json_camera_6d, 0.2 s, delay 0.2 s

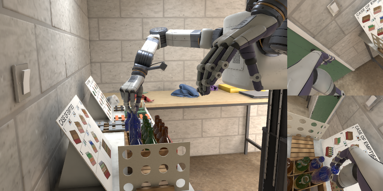R -36 56 1003, 1 99 17, -51 15 -85, 15, tips 14 32 124, 24 61 125, 6 62 125, -10 42 56, -22 42 51. L 172 -18 496, 2 98 19, 99 -4 12, 96, tips 15 12 123, 21 -106 124, 4 -106 125, -13 -107 122, -28 -104 102. Base. Camera 467, -2 -98 -19
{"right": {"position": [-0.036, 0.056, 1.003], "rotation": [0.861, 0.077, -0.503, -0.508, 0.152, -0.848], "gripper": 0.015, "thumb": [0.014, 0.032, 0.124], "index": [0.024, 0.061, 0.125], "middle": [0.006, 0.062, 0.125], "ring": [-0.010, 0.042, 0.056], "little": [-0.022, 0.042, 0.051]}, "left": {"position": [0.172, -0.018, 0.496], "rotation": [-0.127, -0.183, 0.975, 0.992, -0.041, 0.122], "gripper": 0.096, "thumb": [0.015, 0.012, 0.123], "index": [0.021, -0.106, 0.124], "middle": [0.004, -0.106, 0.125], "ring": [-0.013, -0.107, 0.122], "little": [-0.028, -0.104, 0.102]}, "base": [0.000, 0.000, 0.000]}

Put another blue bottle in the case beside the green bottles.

{"right": {"position": [-0.035, 0.118, 1.015], "rotation": [0.860, 0.079, -0.504, -0.510, 0.149, -0.847], "gripper": 0.000, "thumb": [0.017, 0.056, 0.115], "index": [0.022, 0.048, 0.120], "middle": [0.005, 0.051, 0.120], "ring": [-0.010, 0.043, 0.056], "little": [-0.021, 0.041, 0.052]}, "left": {"position": [0.172, -0.018, 0.496], "rotation": [-0.127, -0.183, 0.975, 0.992, -0.040, 0.122], "gripper": 0.096, "thumb": [0.015, 0.012, 0.123], "index": [0.021, -0.106, 0.124], "middle": [0.004, -0.106, 0.125], "ring": [-0.013, -0.107, 0.122], "little": [-0.028, -0.104, 0.102]}, "base": [0.000, 0.000, 0.000]}
